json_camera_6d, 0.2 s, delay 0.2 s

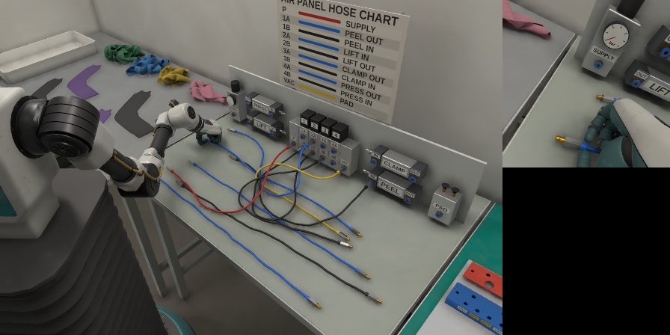R -161 -97 1505, -5 66 75, 80 -43 42, 4, tips 18 32 106, 19 60 108, 6 43 74, -10 40 66, -22 39 60. Base. Camera 854, -7 -77 -63
{"arm": {"position": [-0.161, -0.097, 1.505], "rotation": [-0.598, -0.622, 0.505, 0.800, -0.426, 0.423], "gripper": 0.004, "thumb": [0.018, 0.032, 0.106], "index": [0.019, 0.060, 0.108], "middle": [0.006, 0.043, 0.074], "ring": [-0.010, 0.040, 0.066], "little": [-0.022, 0.039, 0.060]}, "base": [0.000, 0.000, 0.000]}

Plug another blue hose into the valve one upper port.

{"arm": {"position": [-0.160, -0.093, 1.507], "rotation": [-0.598, -0.621, 0.507, 0.800, -0.424, 0.425], "gripper": 0.001, "thumb": [0.017, 0.031, 0.106], "index": [0.019, 0.053, 0.108], "middle": [0.006, 0.044, 0.074], "ring": [-0.010, 0.040, 0.066], "little": [-0.022, 0.039, 0.060]}, "base": [0.000, 0.000, 0.000]}
